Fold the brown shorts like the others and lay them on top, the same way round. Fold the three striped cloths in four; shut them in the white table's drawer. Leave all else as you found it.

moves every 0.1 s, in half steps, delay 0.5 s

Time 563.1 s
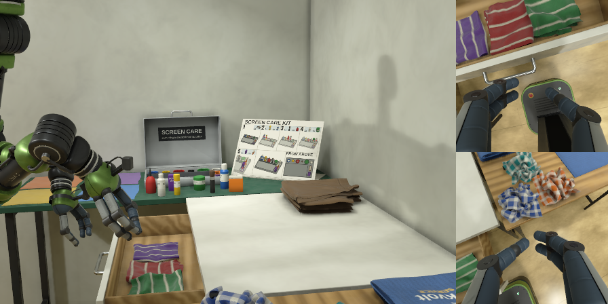C510 R451581489553583483477495403008t500487646i512511647m488512647e351567525 L388623601534594505477513403042t500530646i512471646m488471647e297561655

L488520517524526477500
L488522517524526477500
L488524517524528477500
L489526519524528477500
L491526518523528475500
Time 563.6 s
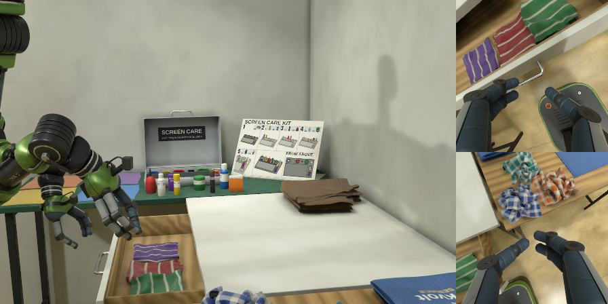C510 R451581489553583483477495403008t500487646i512511647m488512647e351567525 L387625604549587510464531412042t500530646i512471646m488471647e295558661

L491526518523528475500
L493526517524526477500
L493526517525526479500
L495528516530522479500
L495528516532520479500
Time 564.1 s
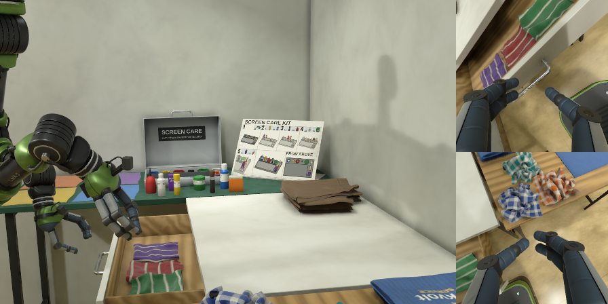C510 R451581489553583483477495403008t500487646i512511647m488512647e351567525 L385630608567573513454554429042t500530646i512471646m488471647e295556669

L496530515532516479500
L496532515534516479500
L496534515534516479500
L496534515535516480500
L498534514535516480500
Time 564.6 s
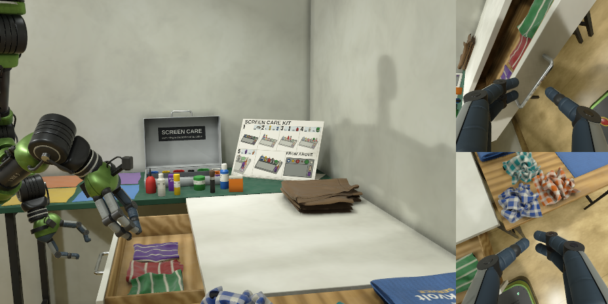C510 R451581489553583483477495403008t500487646i512511647m488512647e351567525 L384636612580559512453573450042t500530646i512471646m488471647e299555675

L499536516533516481500
L498532514530514483500
L499526512522512487500
L499516507513508491500
hold
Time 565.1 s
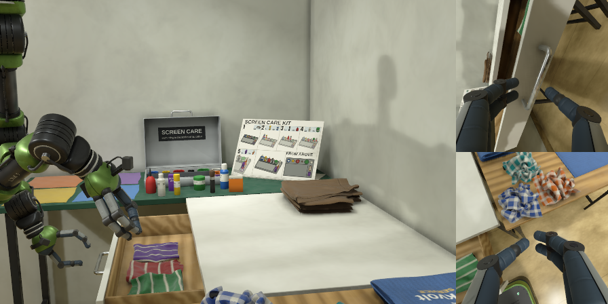C510 R451581489553583483477495403008t500487646i512511647m488512647e351567525 L384642615589543515461589476042t500530646i512471646m488471647e309557677

L498502501504500498500
hold
hold
hold
L504500500
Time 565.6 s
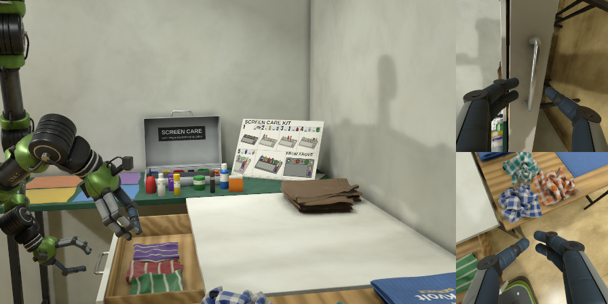C510 R451581489553583483477495403008t500487646i512511647m488512647e351567525 L384648617594531513470595495042t500530646i512471646m488471647e316559675

L512502501
L521506501499500498500
L526508503
L529510504
L531510504501500497500
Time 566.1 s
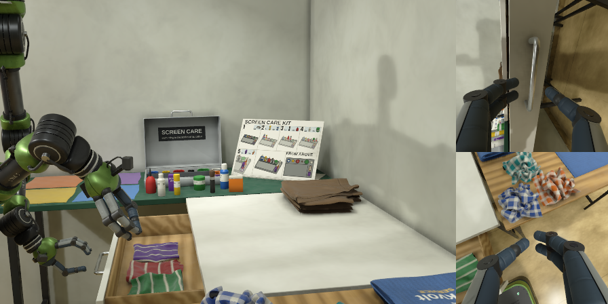C510 R451581489553583483477495403008t500487646i512511647m488512647e351567525 L384648617594530513470595496042t500530646i512471646m488471647e317560674

L531510504
L530510503501500497500
L526508503
L521506503499500498500
hold
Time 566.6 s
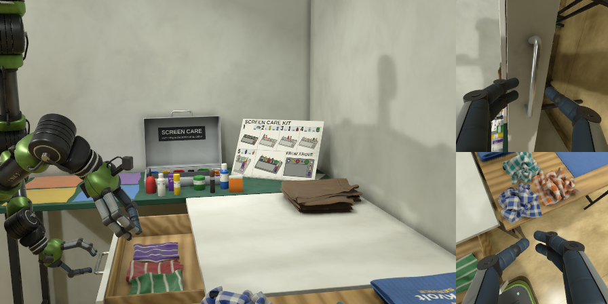C510 R451581489553583483477495403008t500487646i512511647m488512647e351567525 L389649618595530513471595496042t500530646i512471646m488471647e313560671

L505502502
hold
hold
hold
hold
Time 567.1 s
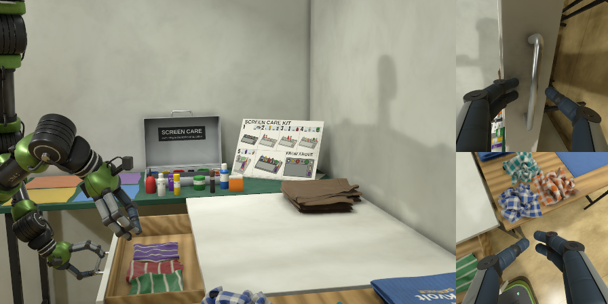C510 R451581489553583483477495403008t500487646i512511647m488512647e351567525 L395651618595528513472596496042t500530645i512471646m488471647e310562665

hold
hold
L500500500
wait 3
L497500499t500496500i500504500m500504500
L496500500t500495500i500505500m500505500
L496502500t500495500m500505500
L496502500t500495500i500505500m500505500
Lt500495500i500504500m500505500
Lt500495500i500504500m500505500
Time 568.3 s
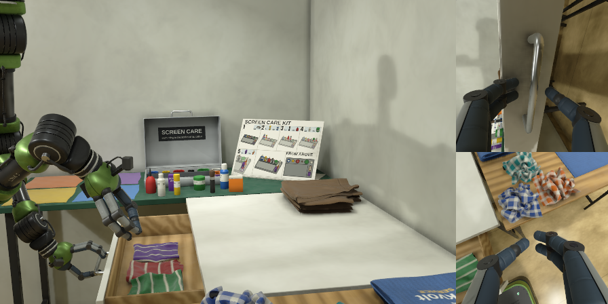C510 R451581489553583483477495403008t500487646i512511647m488512647e351567525 L396652618595528513472596496042t500530646i512471646m488471647e310562664

Lt500495500i500504500m500505500
Lt500495500i500504500m500505500
Lt500495500i500504500m500505500
Lt500495500i500504500m500505500
Lt500495500i500504500m500505500
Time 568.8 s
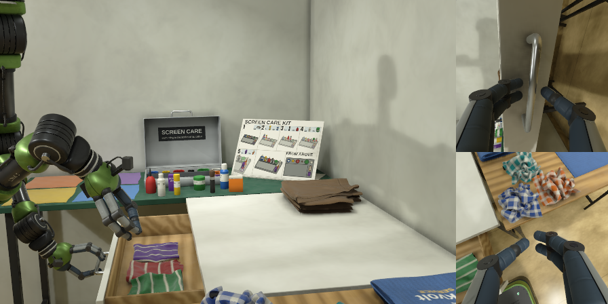C510 R451581489553583483477495403008t500487646i512511647m488512647e351567525 L395652618595528513472596496027t500522645i512478646m488479647e310562664

Lt500495500i500504500m500505500
Lt500495500i500504500m500505500
Lt500495500i500504500m500505500
Lt500500499i500505500m500501500
Lt500501499i500505500
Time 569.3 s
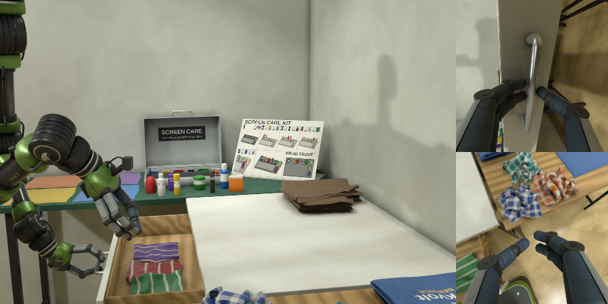C510 R451581489553583483477495403008t500487646i512511647m488512647e351567525 L395652618595528513472596496013t500515645i512483646m488486647e310562664

Li500502500
Lt500486495i500507497m500511496
Lt500474487i500516492m500520491
Lt500468480i500523487m500526486
Li500523487
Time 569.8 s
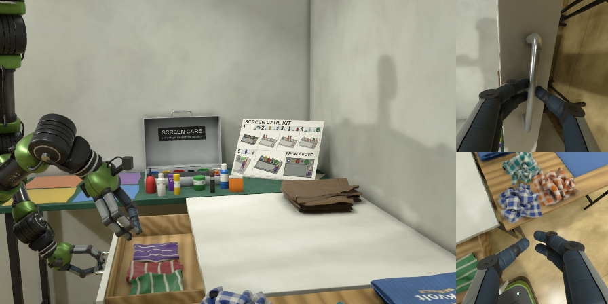C510 R451581489553583483477495403008t500487646i512511647m488512647e351567525 L395652618595528513472596496005t500511646i512488647m488489647e310562664

Lt500472481m500523487
Lt500475483i500516491m500518490
hold
L491492500
L497492499
L504494500
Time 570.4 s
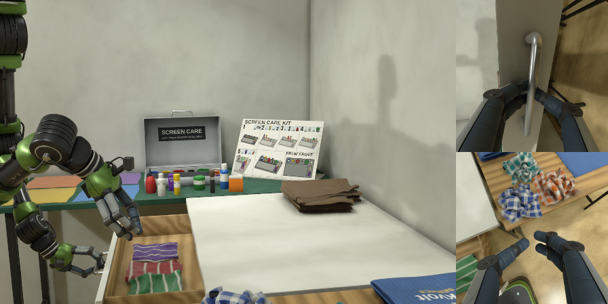C510 R451581489553583483477495403008t500487646i512511647m488512647e351567525 L397653618595528513472596496000t500504642i512497643m488498644e310562663

L513494503
L523494502
L533494504m500516490
L543494505
L548496507t500477485
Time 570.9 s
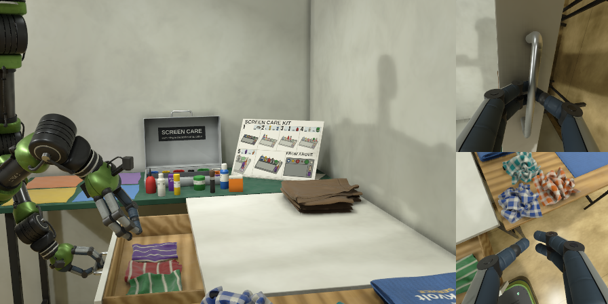C510 R451581489553583483477495403008t500487646i512511647m488512647e350567525 L396653618595528513472596496000t500504642i512498643m488499644e310562663

L498500501
hold
hold
hold
hold
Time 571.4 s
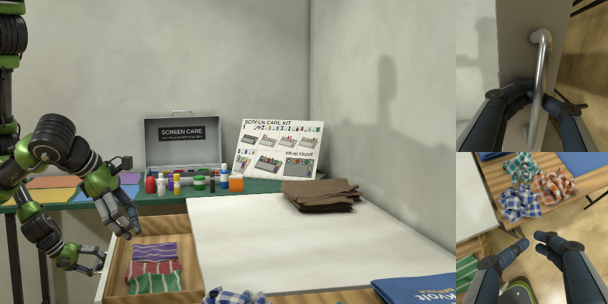C510 R451581489553583483477495403008t500487646i512511647m488512647e351567525 L401652619595528513472596496000t500501641i512499643m488500643e309563660

L497496499
L503496501t500480487i500513493m500514492
L510496502t500486491i500508496m500509495
L520496504t500491495i500503498m500505497
L529498504t500497499i500499501m500500499
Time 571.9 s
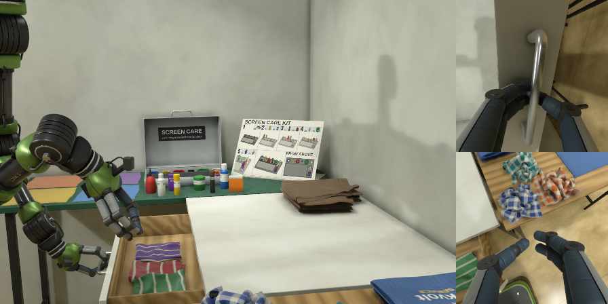C510 R451581489553583483477495403008t500487646i512511647m488512647e351567525 L402653619595528513472596496000t500501641i512499642m488501643e309563659

L537500506t500503501i500494502m500496502
L551500508t500493496i500503499m500504498
L563500509t500482488i500511494m500513493
L567500509t500477485i500515492m500517491
L570498510
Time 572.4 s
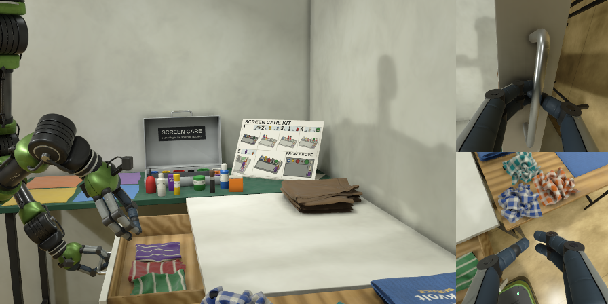C510 R451581489553583483477495403008t500487646i512511647m488512647e351567525 L403652619595528513472596496000t500501641i512498643m488499643e309563658

L572496509
L572496509
L571496507t500479487i500514492
L571496507
L571496507
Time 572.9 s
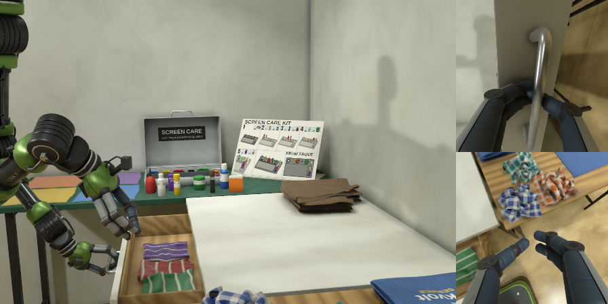C510 R450581489553583483477495403008t500487646i512511647m488512647e351567525 L410653621595528513472596496000t500501640i512498642m488500643e309564652

L572496509
L572496509m500516491
L572496509
L572496509
L572496509
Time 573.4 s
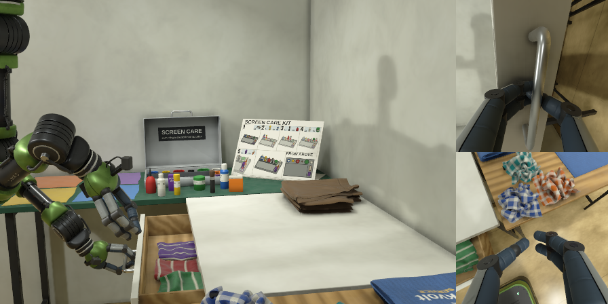C510 R451581489553583483477495403008t500487646i512511647m488512647e351567525 L424653622595529513472596496000t500500640i512499642m488501643e315566645

L572496509
L572494509
L572494509
L572494509
L569494508
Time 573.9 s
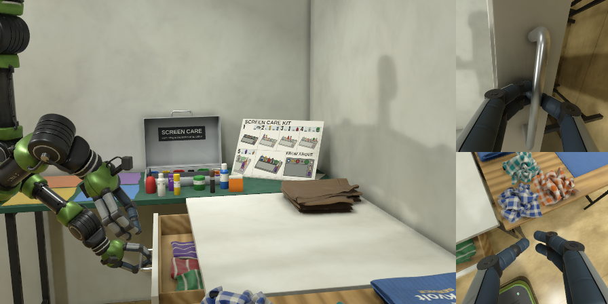C510 R451581489553583483477495403008t500487646i512511647m488512647e351567525 L435653624595529513472596496000t500500640i512499642m488501643e324567641

L564494506
L556494505
L550494506
L543494505
L536494504
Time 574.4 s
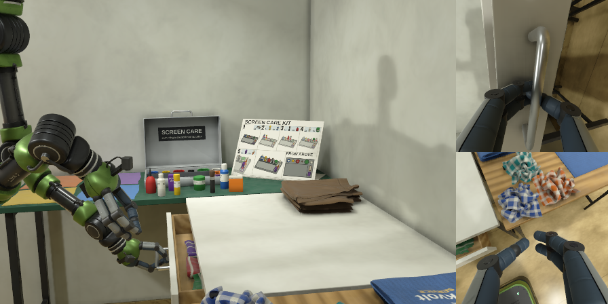C510 R451581489553583483477495403008t500487646i512511647m488512647e351567525 L448653626595529513472596496000t500499640i512499642m488501643e335567637

L526494503
hold
L513494500
hold
hold
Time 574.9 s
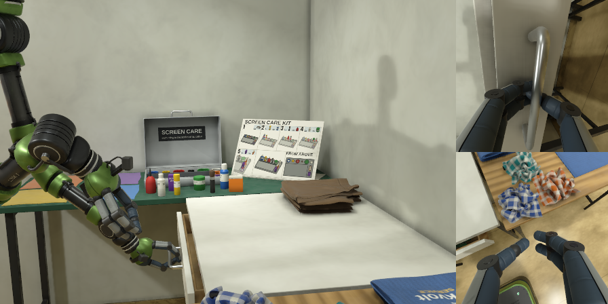C510 R451581489553583483477495403008t500487646i512511647m488512647e351567525 L457653627595529513472596496000t500499640i512499642m488501643e345566635

L513494500
L516494501
L521494501
L523494502
L523494502
L523494502
L523494502
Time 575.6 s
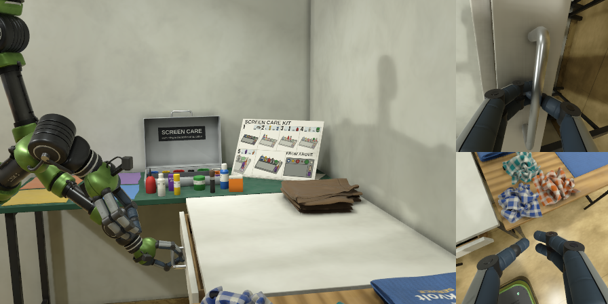C510 R451581489553583483477495403008t500487646i512511647m488512647e351567525 L460653628595529513471596496000t500499640i512499642m488501643e347565635

L523494502
L523494502
L523494502
L523494502
L522494500
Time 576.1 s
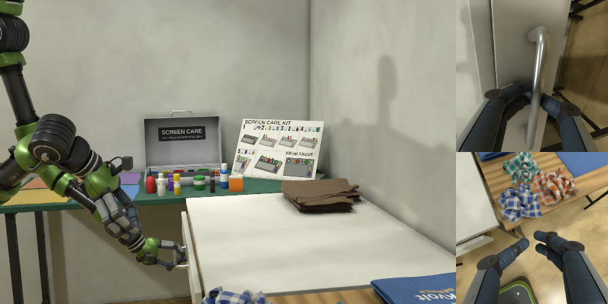C510 R451581489553583483477495403008t500487646i512511647m488512647e351567525 L462653628595529513471596496000t500499640i512499642m488501643e349565635

L521494501
L521494501
L521494501
L521494501
L521492501
